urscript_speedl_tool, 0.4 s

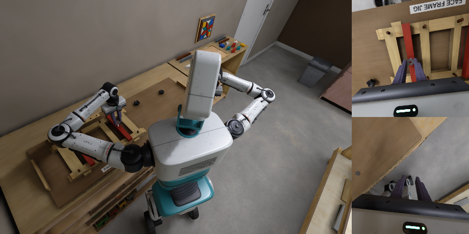R 287 827 821, 0 100 0, 100 0 -6, 35. L -266 882 685, 0 100 0, -71 0 -70, 24. Base. Camera 984, 8 76 65, 99 -11 0

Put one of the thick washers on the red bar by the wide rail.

speedl(in_tool([0.000, 0.000, 0.000, 0.00, 0.00, 0.00]), a=5) # right
rq_move(185) # right
speedl(in_tool([0.001, 0.009, 0.015, 0.00, 0.00, 0.00]), a=5) # left
rq_move(254) # left
set_base([0.000, 0.000, 0.000])
